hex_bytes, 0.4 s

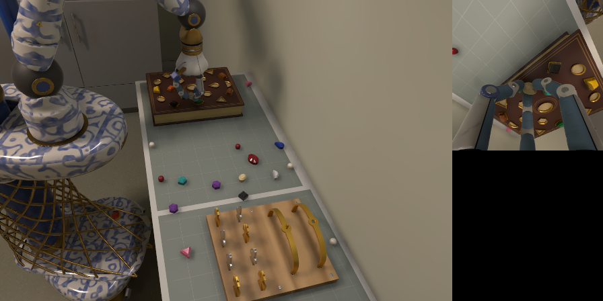R -60 610 829, 1 100 0, -57 0 82, 17, tips 0 -15 146, 16 9 146, -14 8 147. Base. Camera 711, 5 72 70, 100 -7 0

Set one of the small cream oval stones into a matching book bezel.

AE8B1F8A0800800800FCE800800800800800800800800800800800800
